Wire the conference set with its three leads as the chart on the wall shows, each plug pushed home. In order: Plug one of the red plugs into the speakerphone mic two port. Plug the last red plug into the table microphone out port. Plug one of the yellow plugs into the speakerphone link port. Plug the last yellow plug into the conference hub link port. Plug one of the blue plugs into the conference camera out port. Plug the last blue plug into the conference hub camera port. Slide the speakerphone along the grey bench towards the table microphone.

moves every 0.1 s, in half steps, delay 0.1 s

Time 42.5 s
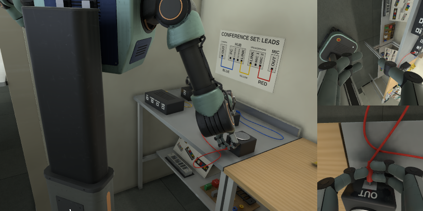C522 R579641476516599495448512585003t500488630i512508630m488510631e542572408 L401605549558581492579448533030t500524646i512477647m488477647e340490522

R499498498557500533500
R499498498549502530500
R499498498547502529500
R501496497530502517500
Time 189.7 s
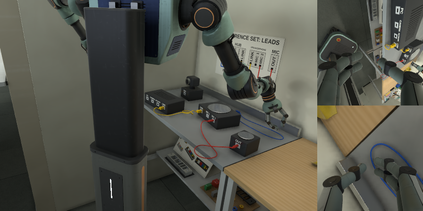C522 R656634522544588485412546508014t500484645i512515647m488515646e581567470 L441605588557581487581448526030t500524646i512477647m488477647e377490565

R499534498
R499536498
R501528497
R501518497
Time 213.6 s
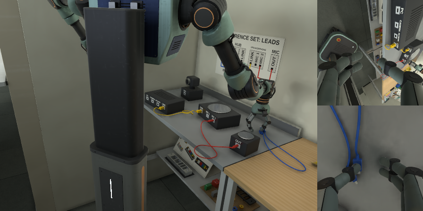C522 R632643529501600500400501509035t500473645i512525646m488525646e582567469 L440605588557581487581448526030t500524646i512477647m488477647e377490565

R473504495
R475502494t500502500
R484492494t500503500
R498476496501502502500t500501500
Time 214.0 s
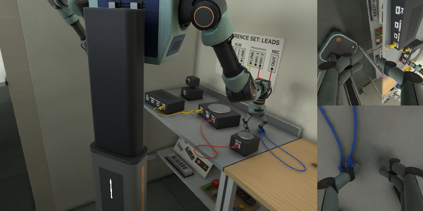C522 R627643529501600500400501509035t500473646i512525646m488525646e579569466 L440605588557581487581448526030t500524646i512477647m488477647e377490565

R515466491500508500500
R526464485500516500500
R524470486500516500500
R517480490501510502500
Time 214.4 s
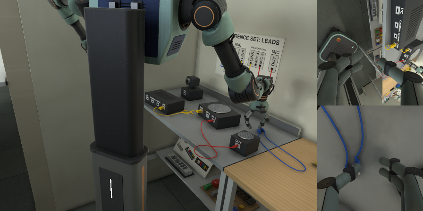C522 R629637527500600500401500515034t500474646i512525646m488525646e582568464 L441605588557581487581448526030t500524646i512477647m488477647e377490565

hold
R504496498500502500500
hold
R499498498
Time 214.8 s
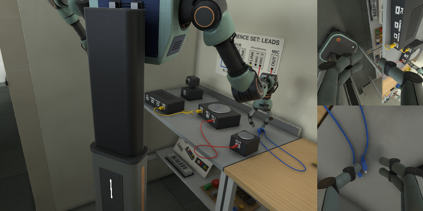C522 R632635526500600500402500520034t500474646i512525646m488525646e584566463 L441605588557581487581448526030t500524646i512477647m488477647e377490565

R498500496500498500500
R502508499500490500500
R504518505500482500500
R506526508500476500500
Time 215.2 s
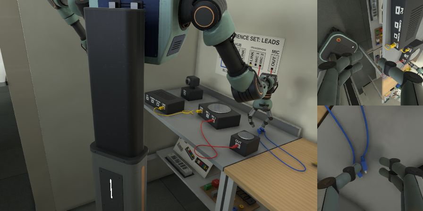C522 R632635526500600500401500517034t500474646i512525646m488525646e584566464 L441605588557581487581448526030t500524646i512477647m488477647e377490565

R506530508500476500500
R504526503500486500500
R502520499
R496516497
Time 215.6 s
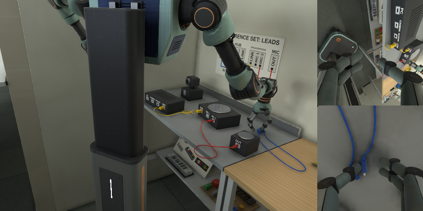C522 R633641528499600500400499502034t500474646i512525646m488525646e583566468 L441605588557581487581448526030t500524646i512477647m488477647e377490565

R492514497
R488508497
R483502497
R479498497
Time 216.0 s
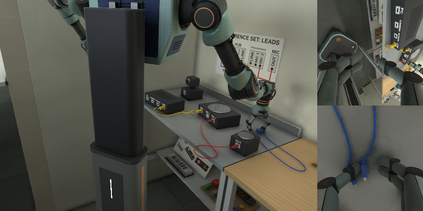C522 R632645528500600500400500502034t500474646i512525646m488525646e582567469 L441605588557581487581448526030t500524646i512477647m488477647e377490565

R479498497
R479498497
R479498499
R484500499
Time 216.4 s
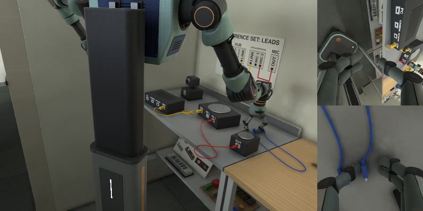C522 R627645528500600500400500502034t500474646i512525646m488525646e579569466 L441605588557581487581448526030t500524646i512477647m488477647e377490565

R490500498
hold
hold
hold
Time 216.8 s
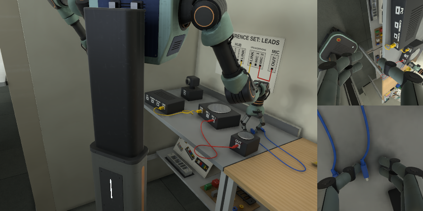C522 R625645528500600500400500502034t500474646i512525646m488525646e578570465 L441605588557581487581448526030t500524646i512477647m488477647e377490565

hold
hold
R501490497
R501482497501498497500
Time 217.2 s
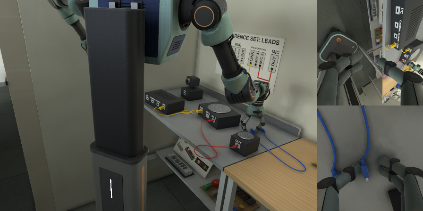C522 R625645528500600500400500502034t500474646i512525646m488525646e578569465 L441605588557581487581448526030t500524646i512477647m488477647e377490565

R498474496502494490500
R496468495501490484500
R493468494501484475500
R491472495501480469500
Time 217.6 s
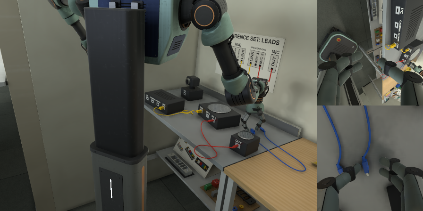C522 R625640527506600501400506498034t500474646i512525646m488525646e577571461 L441605588557581487581448526030t500524646i512477647m488477647e377490565

R493480494501484475500
R496486497501490484500
R499494498500496491500
hold
